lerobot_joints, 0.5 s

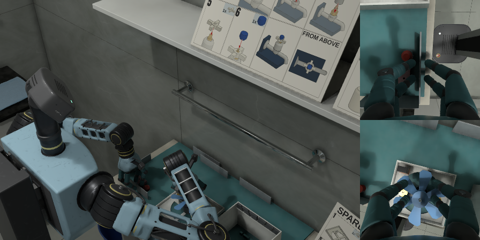R joints 51 54 -65 129 -129 83 -38, 438 -147 91, 37 11 -92, 28 -96 -1, 44, tips 18 -30 131, 19 30 131, -19 30 131, -19 -30 131. L joints 45 40 -66 123 60 -91 73, 352 71 42, 0 -17 -99, -100 0 0, 16, tips 19 16 131, 19 -16 131, -19 -16 131, -19 16 131. Torso joints 683. Camera -334 -983 1264, 53 60 -60, 72 -69 -5
{"right_j1.pos": 50.8, "right_j2.pos": 54.1, "right_j3.pos": -64.5, "right_j4.pos": 128.8, "right_j5.pos": -129.4, "right_j6.pos": 83.2, "right_j7.pos": -38.2, "right_grip.pos": 40, "right_thumb_x.pos": 18.4, "right_thumb_y.pos": -30.3, "right_thumb_z.pos": 131.0, "right_index_x.pos": 18.6, "right_index_y.pos": 30.0, "right_index_z.pos": 130.8, "right_middle_x.pos": -18.6, "right_middle_y.pos": 30.2, "right_middle_z.pos": 130.9, "right_ring_x.pos": -18.6, "right_ring_y.pos": -29.6, "right_ring_z.pos": 131.3, "left_j1.pos": 44.8, "left_j2.pos": 39.6, "left_j3.pos": -66.4, "left_j4.pos": 123.2, "left_j5.pos": 59.9, "left_j6.pos": -91.3, "left_j7.pos": 73.2, "left_grip.pos": 15, "left_thumb_x.pos": 18.5, "left_thumb_y.pos": 16.4, "left_thumb_z.pos": 131.2, "left_index_x.pos": 18.6, "left_index_y.pos": -16.1, "left_index_z.pos": 130.8, "left_middle_x.pos": -18.6, "left_middle_y.pos": -16.1, "left_middle_z.pos": 131.0, "left_ring_x.pos": -18.6, "left_ring_y.pos": 16.1, "left_ring_z.pos": 131.0, "t1.pos": 683.1}

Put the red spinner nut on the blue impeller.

{"right_j1.pos": 50.8, "right_j2.pos": 54.1, "right_j3.pos": -64.5, "right_j4.pos": 128.8, "right_j5.pos": -129.4, "right_j6.pos": 83.2, "right_j7.pos": -38.2, "right_grip.pos": 39, "right_thumb_x.pos": 18.4, "right_thumb_y.pos": -30.3, "right_thumb_z.pos": 131.0, "right_index_x.pos": 18.6, "right_index_y.pos": 29.8, "right_index_z.pos": 130.8, "right_middle_x.pos": -18.6, "right_middle_y.pos": 30.7, "right_middle_z.pos": 131.6, "right_ring_x.pos": -18.6, "right_ring_y.pos": -30.0, "right_ring_z.pos": 131.3, "left_j1.pos": 44.8, "left_j2.pos": 39.6, "left_j3.pos": -66.4, "left_j4.pos": 123.2, "left_j5.pos": 59.9, "left_j6.pos": -91.3, "left_j7.pos": 73.2, "left_grip.pos": 0, "left_thumb_x.pos": 18.5, "left_thumb_y.pos": 6.9, "left_thumb_z.pos": 131.3, "left_index_x.pos": 18.6, "left_index_y.pos": -8.7, "left_index_z.pos": 130.9, "left_middle_x.pos": -18.6, "left_middle_y.pos": -6.8, "left_middle_z.pos": 131.1, "left_ring_x.pos": -18.6, "left_ring_y.pos": 6.8, "left_ring_z.pos": 131.1, "t1.pos": 683.2}
